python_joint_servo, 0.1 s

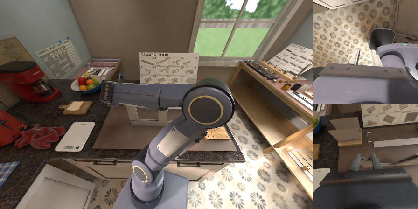R joints 17 -23 5 123 116 -63 -97, 276 -467 1200, 19 -68 -71, -97 -26 0, 32. L joints -9 -31 -15 127 -28 82 0, 200 329 1126, 0 0 -100, 0 -100 0, 36. Torso joints 577. Base. Head -73 45. Camera -7 -78 1594, 20 -68 -70, -96 -28 0
right.servo_j([0.300, -0.398, 0.092, 2.148, 2.021, -1.107, -1.686])
right.gripper.move(0.032)
left.servo_j([-0.161, -0.534, -0.268, 2.216, -0.488, 1.432, -0.007])
left.gripper.move(0.036)
torso.move(0.577)
base.move(0.000, 0.000, 0.000)
head.move(-1.282, 0.781)

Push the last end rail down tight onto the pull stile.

right.servo_j([0.307, -0.386, 0.081, 2.177, 1.997, -1.075, -1.652])
